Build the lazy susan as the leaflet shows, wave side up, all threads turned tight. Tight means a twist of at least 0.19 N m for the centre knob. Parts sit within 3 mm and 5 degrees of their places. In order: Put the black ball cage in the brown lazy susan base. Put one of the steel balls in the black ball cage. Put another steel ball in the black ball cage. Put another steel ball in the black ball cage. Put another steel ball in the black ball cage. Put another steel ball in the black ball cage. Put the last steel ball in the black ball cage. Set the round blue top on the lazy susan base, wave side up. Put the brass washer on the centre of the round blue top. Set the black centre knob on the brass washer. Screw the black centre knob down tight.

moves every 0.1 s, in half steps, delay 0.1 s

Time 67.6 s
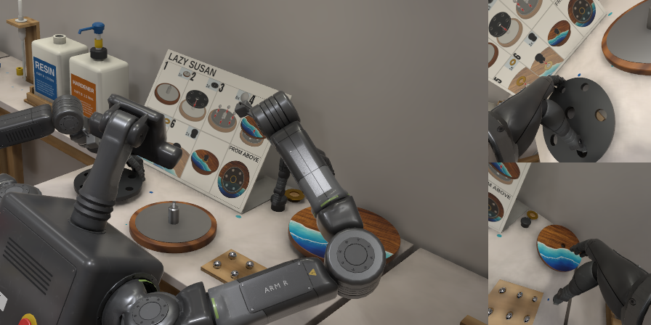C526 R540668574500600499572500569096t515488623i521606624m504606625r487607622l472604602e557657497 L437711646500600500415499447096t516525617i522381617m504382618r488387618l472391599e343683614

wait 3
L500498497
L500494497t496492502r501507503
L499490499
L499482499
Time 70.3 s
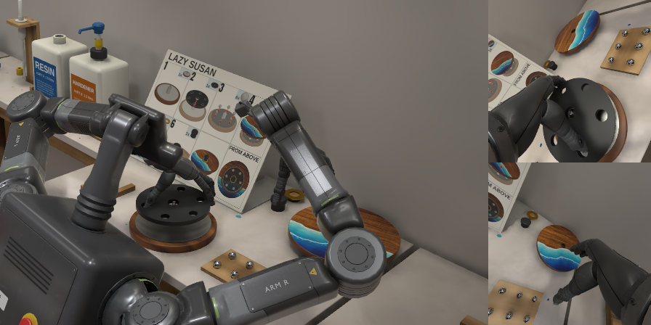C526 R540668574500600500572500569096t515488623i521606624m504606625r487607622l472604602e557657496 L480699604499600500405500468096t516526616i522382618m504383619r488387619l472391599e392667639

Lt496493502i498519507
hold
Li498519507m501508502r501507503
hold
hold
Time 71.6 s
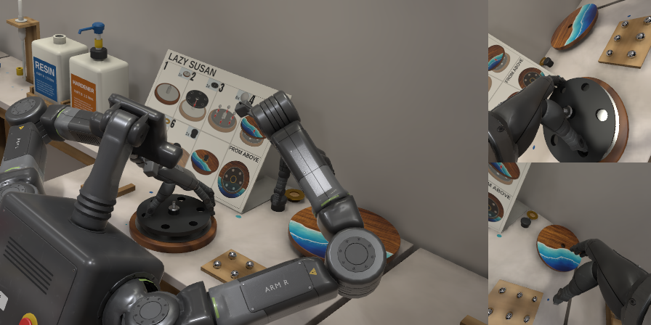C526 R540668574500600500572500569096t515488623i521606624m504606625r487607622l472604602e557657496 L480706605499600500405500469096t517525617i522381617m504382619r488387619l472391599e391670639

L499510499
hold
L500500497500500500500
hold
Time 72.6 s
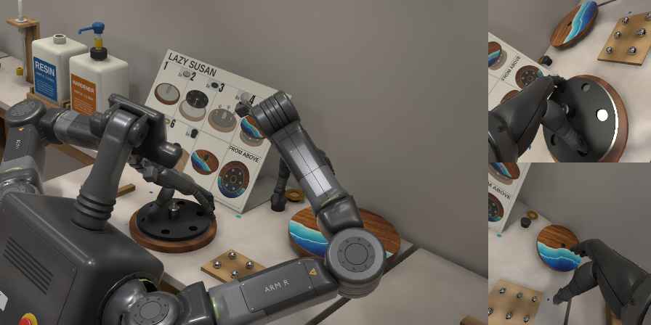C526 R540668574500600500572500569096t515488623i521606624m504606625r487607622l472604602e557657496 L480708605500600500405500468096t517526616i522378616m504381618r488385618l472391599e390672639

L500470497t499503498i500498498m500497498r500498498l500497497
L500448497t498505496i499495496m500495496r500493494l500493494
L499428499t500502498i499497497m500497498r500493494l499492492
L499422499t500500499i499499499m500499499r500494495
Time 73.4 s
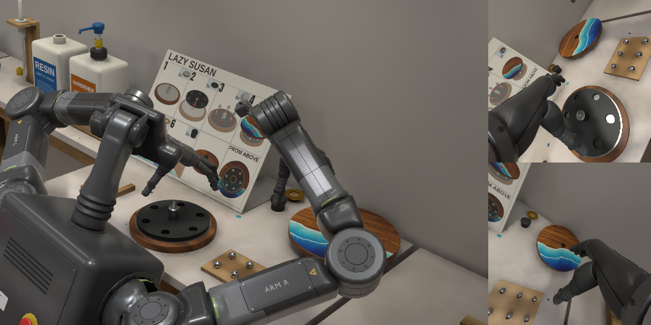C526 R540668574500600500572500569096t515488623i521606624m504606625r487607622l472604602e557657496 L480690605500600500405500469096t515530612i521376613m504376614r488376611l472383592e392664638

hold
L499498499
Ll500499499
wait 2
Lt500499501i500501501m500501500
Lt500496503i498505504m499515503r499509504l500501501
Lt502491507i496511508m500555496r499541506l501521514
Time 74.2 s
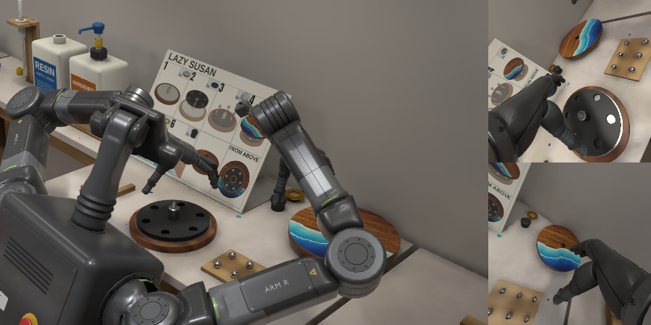C526 R540668574500600500572500569096t515488623i521606624m504606625r487607622l472604602e557657496 L480689605500600500405500469096t515530613i521377613m504377614r488376611l471381590e392663638

Lt501486508i495515509m501571476r501576482l505558512
Lt501486507i496513507m502560461r503571458l507576485
Lt501490505r503542452l506558456
Lr501511473l503526459
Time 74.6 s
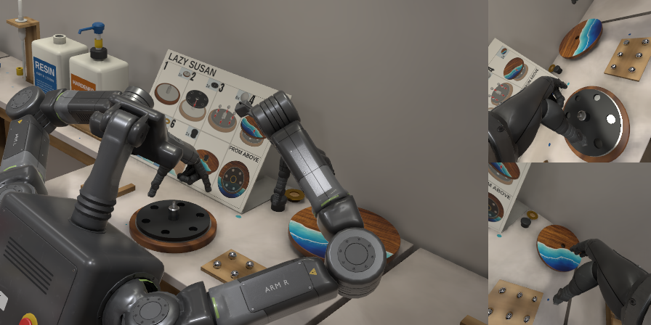C526 R540668574500600500572500569096t515488623i521606624m504606625r487607622l472604602e557657496 L480690605500600500405500469075t517514622i516393623m505454583r489458578l478458582e392663638

Lt499498501m501502493l501504481
Lm501501495r500500495l501499494
Lt498500500r500499497l500499497
Lr501500498
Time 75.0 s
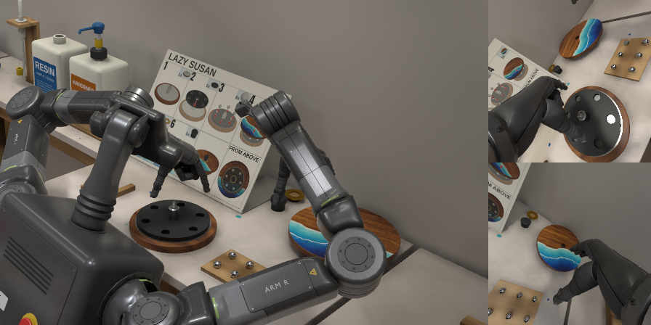C526 R540668574500600500572500569096t515488623i521606624m504606625r487607622l472604602e557657496 L480689605500600500405500469072t516512623i516394623m506456575r490460568l479461561e392663638

Lr500500499l500500499
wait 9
R510484487e500488483 L508500486501502501500t500499500i500504501e514488500
R522466474e498474465 L518504473501504501500t500494501i500513502
R536446457e492454439 L528504457500506500500t500489501i500518497
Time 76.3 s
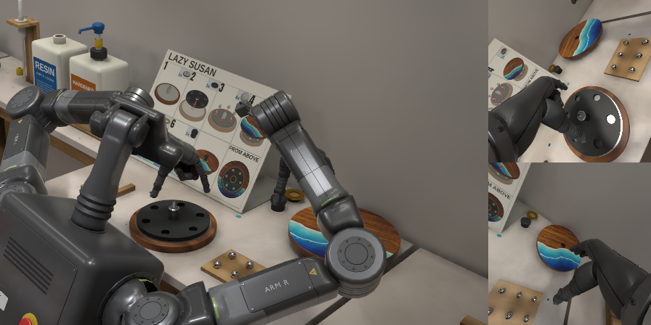C526 R541668574500600499572501569096t515488623i521606624m504606625r487607622l472604602e557656495 L481690605500600500405500470071t515512623i516395624m507456574r490460567l478461560e393663638

R540440450e486448434 L535510447500508500500t500486501i500515494
R538446456e489466448 L543514441500510500500t500487496i500512486
R528456469e493480470 L547510437500512500500t500488490i501511486
R514476483e497492489 L547510434499512499500t500487483i501511490
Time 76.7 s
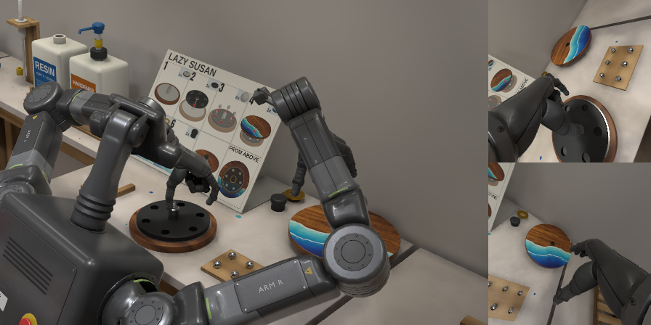C526 R549657565500600500572500569096t515488623i521606624m504606625r487607622l472604602e555647483 L488692595499600501403500475046t515497624i516416618m507456574r490460567l478461560e404660638

Re500500500 L547512434500510500500t500490486i501511496
L546514436500510500500t501489491i500505499
R497498500 L546512436500510500500t501490497i500504500
L544512434500512497500t500495499i501506498m500500499r500500499l501500499
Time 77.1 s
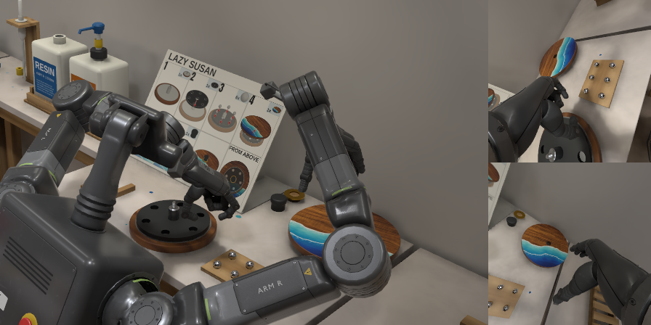C526 R551654563500600500572501569096t515488623i521606624m504606625r487607622l472604602e555646482 L498695581499600501402499483025t516483608i517429608m507456574r490460567l478461560e421656635

L546512436500512497500t500501500i500502500m499500500l501500500
L544512437500510500500t500499500
L546512436500510500500e569498467
L544514437499510499500t500498499i500501499e563498464
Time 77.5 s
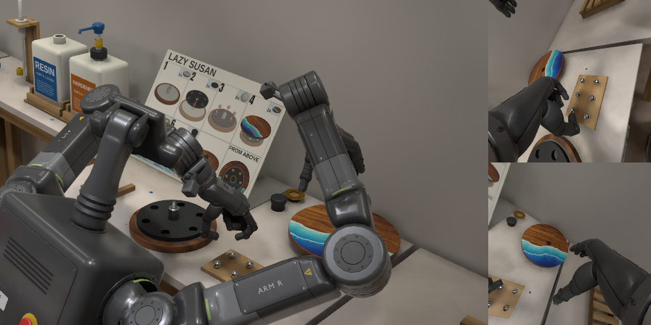C526 R551654563500600500572500569096t515488623i521606624m504606625r487607622l472604602e554646482 L510698566499600501400499491019t516478607i517431608m506456574r490460566l479461559e441655627

L543516439499510499500t500498500i500499500m501500500e560504464
R497498500 L538528447500510500500e556516468
L531534457501508499500i500499500e544516475
L518536473
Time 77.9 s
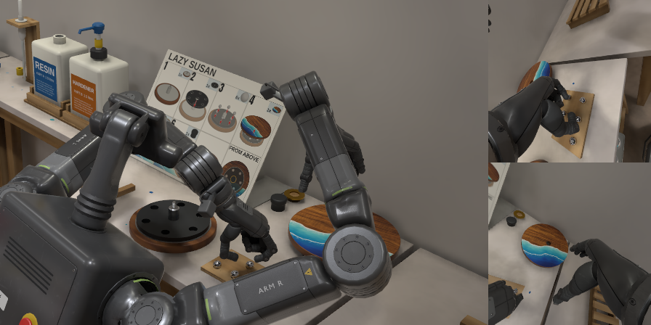C526 R551654563500600500572500569096t515488623i521606624m504606625r487607622l472604602e555646482 L519703555499600501400499499017t516476607i517430608m506456574r490460566l479461559e452657620

L507528487499502499500
L499516496
hold
hold
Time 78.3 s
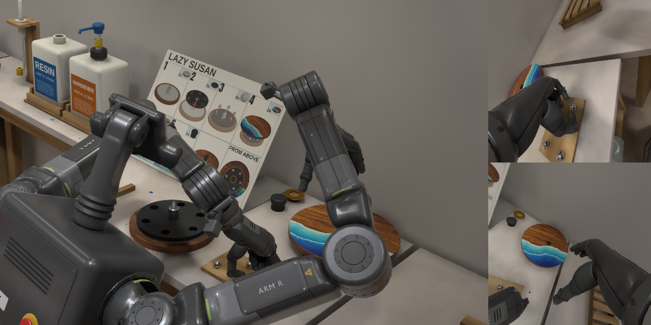C526 R551654563500600500572500569096t515488623i521606624m504606625r487607622l472604602e554646482 L521709552499600500400499500017t516475607i517431607m507456574r490460566l479461559e454659620

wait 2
L499498501
hold
R496496501 L497498503
hold
R494496500 L496498501
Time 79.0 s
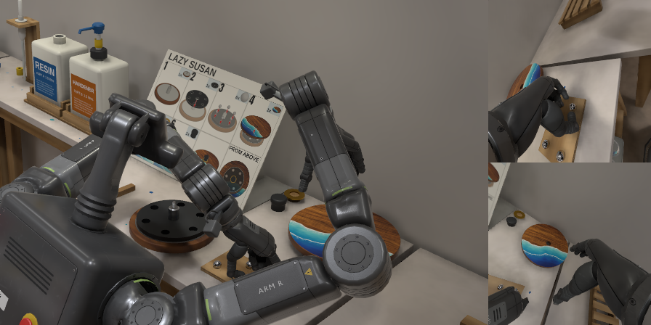C526 R551654563500600500572500569096t515488623i521606624m504606625r487607622l472604602e554646482 L521709552499600500400499500017t516475607i517431607m507456574r490460566l479461559e454659620

hold
hold
hold
L501508501t501495499i500505500
L501520501
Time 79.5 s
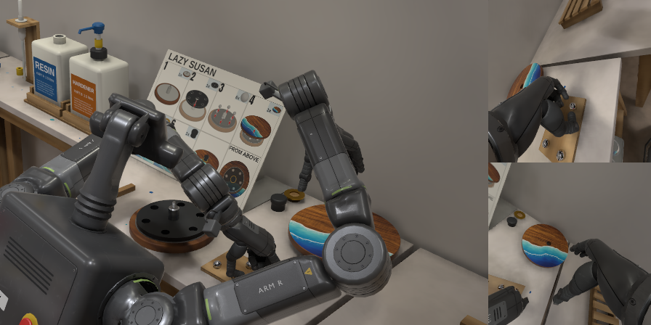C526 R551654563500600500572500569096t515488623i521606624m504606625r487607622l472604602e554646482 L521709552499600500400499500017t516475607i517431607m507456574r490460566l479461559e454659620

L501522501
L500518500i501505500
R497496500 Li500505500
Lt500499500
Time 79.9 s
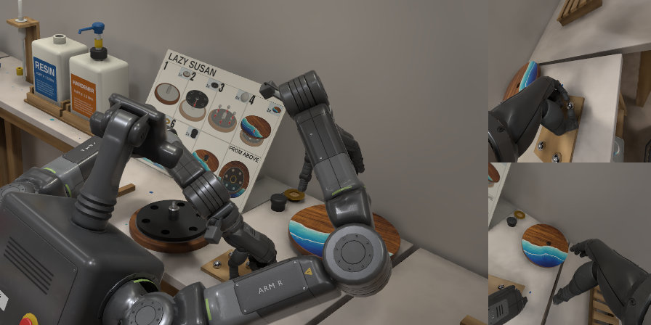C526 R551654563500600500572500569096t515488623i521606624m504606625r487607622l472604602e554646482 L521713553499600500400499500009t517470606i518436608m507456574r490460566l479461559e455662620

Lt500497500i500505500
Lt500496500i500503500
L497498500t501500500i500501499
Lt501498499i501503498m500500499r500500499l500500499
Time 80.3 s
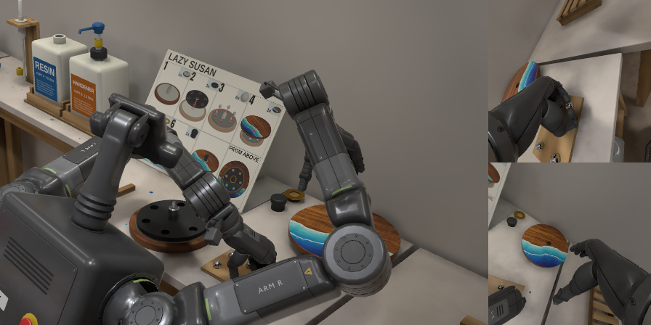C526 R551653563500600500572500569096t515488623i521606624m504606625r487607622l472604602e554646482 L521713553500600500400500500006t517469606i518440608m507456574r490460566l479461559e455662620

L497490500t501496498i501505497m500500497r500500497l500500497
L496480501t500494497i501506497
L485466507t500494497i501507497m500500497r500500497
L469458517m500500497r500500497l501499498
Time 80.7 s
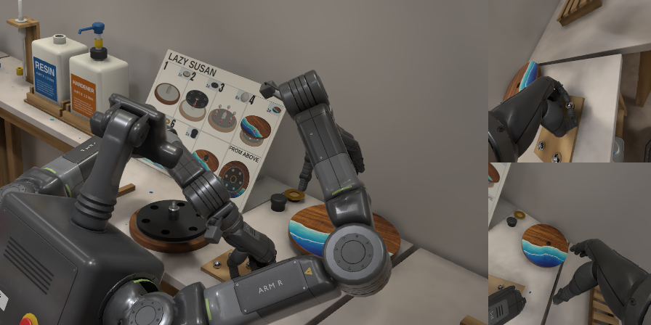C526 R551653563500600500572500569096t515488623i521606624m504606625r487607622l472604602e554646482 L521712553499600500400499500004t518468606i518440608m507456572r490460564l479461557e455661620

L444460535m500500497l501499498e442480536
L423466548t500495498m500500497r500500497l501499498e423488548
L412474556m500500497r500500497l500500498e406494554
L412478562500500500500
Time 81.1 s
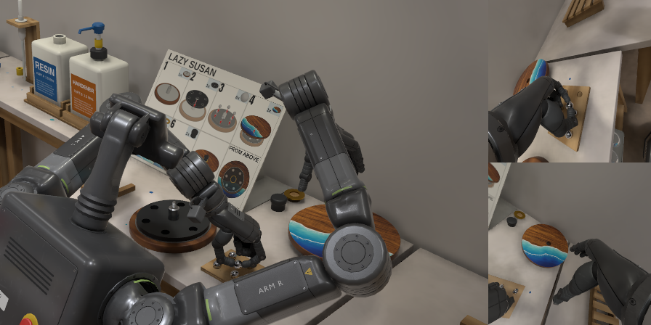C526 R551653563500600500572500569096t515488623i521606624m504606625r487607622l472604602e554646482 L511704559500600500400500500004t518468606i518440608m507456568r490460561l479460555e444658626

L416480566m500500497r500499497l500500498
L417478570
L420480573
L425480577m500499498r500499499l500499499e370524524
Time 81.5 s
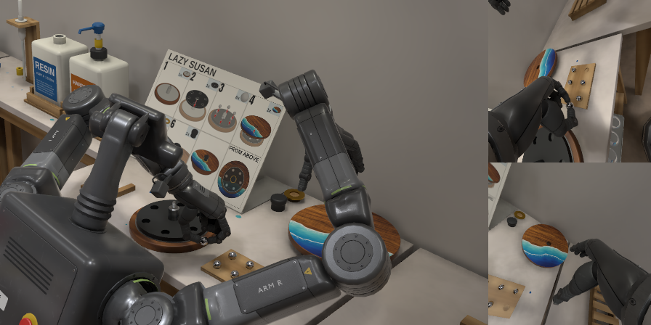C526 R551653563500600500572500569096t515488623i521606624m504606625r487607622l472604602e554646482 L491700574500600500400500500004t518468606i518440608m507456565r490459557l479460552e415661637

L432480581
L436478586
L442480588r499499499l500499499
L446480593
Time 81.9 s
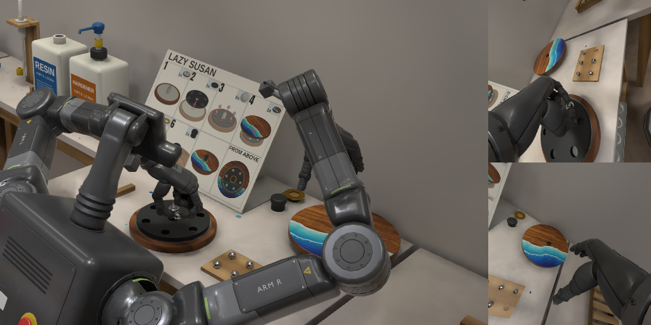C526 R550653563500600500572500569096t515488623i521606624m504606625r487607622l472604602e554646482 L479696589500600500400500500005t518468606i518440608m507455563r490458557l478459551e395665639

L450486594
L454500590
L464532571
L477560547
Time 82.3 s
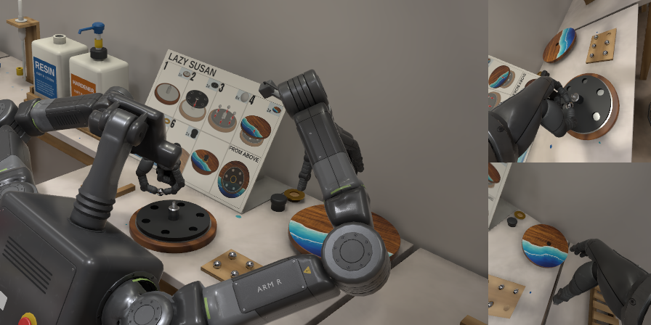C526 R550653563500600500572500569096t515488623i521606624m504606625r487607622l472604602e554646482 L468694609500600500400500500005t518468606i518440608m507455563r489458556l478458551e375673635

L488564524
L496548507
L500524500
hold
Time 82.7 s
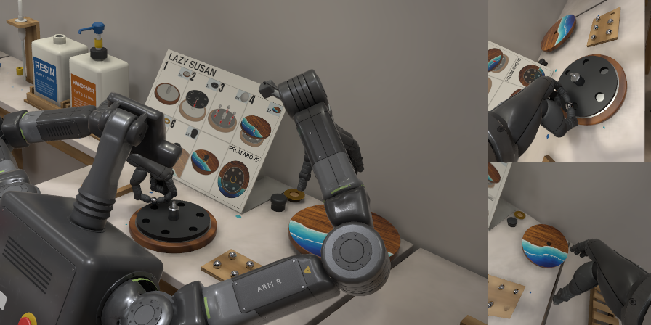C526 R550653563500600500572500569096t515488623i521606624m504606625r487607622l472604602e554646482 L465707616500600500400500500005t518468606i518440608m507455563r489458556l478458551e367679632

L500498497
hold
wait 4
L501498496
hold
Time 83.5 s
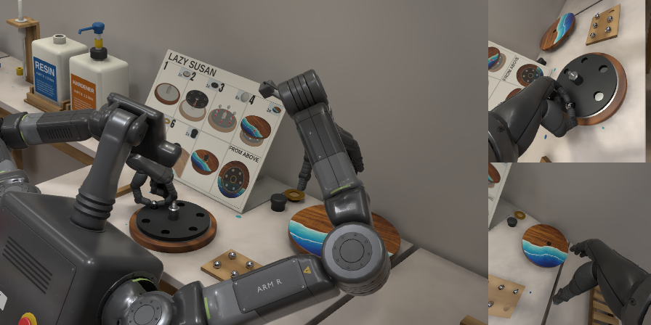C526 R550653563500600500572500569096t515488623i521606624m504606625r487607622l472604602e554646482 L465707615500600500400500500005t518468606i518440608m507455563r489458556l478458551e367679632

hold
hold
L499500496
L499502496
L500502497
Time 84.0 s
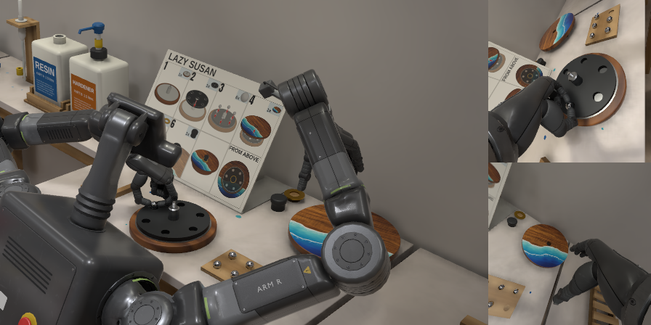C526 R550653563500600500572500569096t515488623i521606624m504606625r487607622l472604602e554646482 L465708615500600500400500500005t518468606i518440608m507455563r489458556l478458551e367679632

hold
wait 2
Lt500497499i501504499
L499496499500498500500t499500500i500501500
Lt500501500i500499500
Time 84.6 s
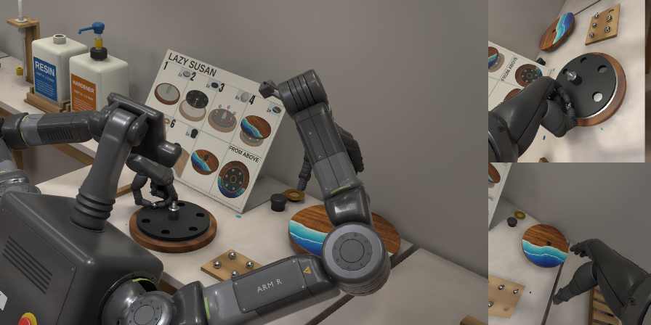C526 R550653563500600500572500569096t515488623i521606624m504606625r487607622l472604602e554646482 L465708615500600500400500500005t518468607i518440608m507455563r489458556l478458551e367679632

L500492497500500500500t500502500i499498499
L500474497500502500500t501503500i500498499e503488503
L503452494t500504501i500497500
L512432481t499507501i499492500m500501504r500500503l500501503
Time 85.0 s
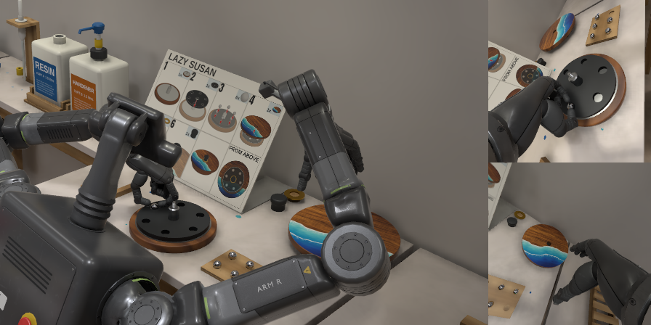C526 R550653563500600499572500569096t515488623i521606624m504606625r487607622l472604602e554646482 L465705615500600500400500500008t518470607i518438608m507455563r489458556l478458551e368677633

L525426463t499505500i499493500m500501507r500501504
L543450441t499503499m500502507r500502508l501502506
L557484424m499500506l501501504e585466524
L565506416m499500505l500500503
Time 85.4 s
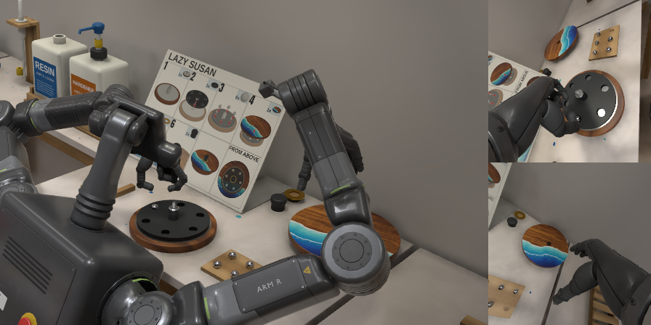C526 R550653563500600500572500569096t515488623i521606624m504606625r487607622l472604602e554646482 L470693608500600500400500500017t517476607i517431608m507457569r490459560l478459554e378672636

L565512416r500500502l500500502
L564514414r500500502
L564516414e610470499
L564516414l501500501
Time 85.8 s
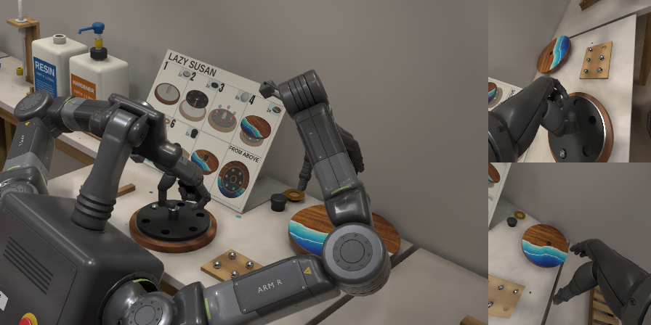C526 R550653563500600499572500569096t515488623i521606624m504606625r487607622l472604602e554646482 L486696589499600500400499500017t517476606i517430608m506457574r490460565l478460558e405663639

L563516416500500497500
L561526420
L556536429l500501501
L536540451
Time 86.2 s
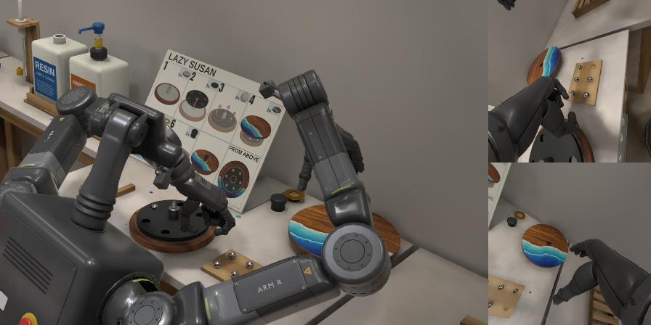C526 R551653563500600500572500569096t515488623i521606624m504606625r487607622l472604602e554646482 L499701572500600500400500500017t517476606i517430608m506457574r490460566l479460559e428660634

L517538474
L503524491
hold
hold
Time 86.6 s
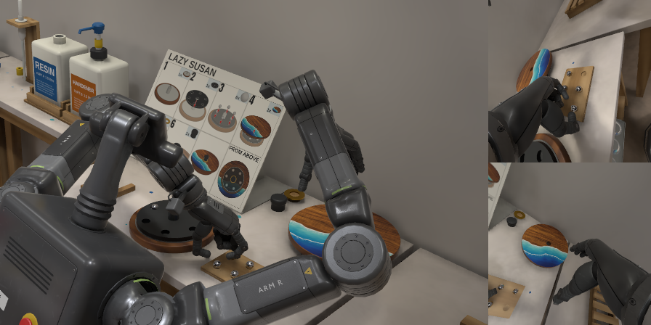C526 R551653563500600500572500569096t515488623i521606624m504606625r487607622l472604602e554646482 L503708567500600500400500500017t517476606i517430608m506457574r490460566l478461560e433663633

hold
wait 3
L496498501e496498501
Le494498503
hold
